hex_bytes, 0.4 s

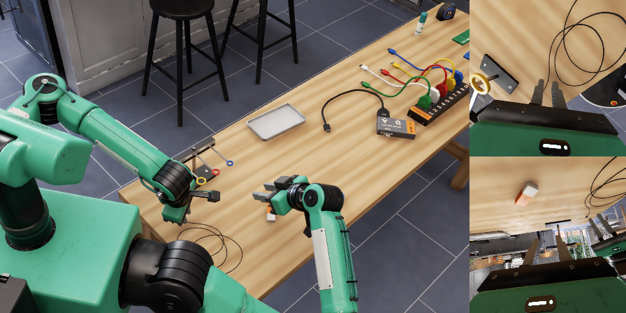R 118 1010 848, -59 57 57, -70 1 -72, 33. L -84 1076 815, 9 96 26, -30 27 -91, 17. Base. Camera 1119, 3 72 69, 100 -4 0

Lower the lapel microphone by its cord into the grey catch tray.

800800800800800800B2A7F37EB8767F9813855D8A800800800
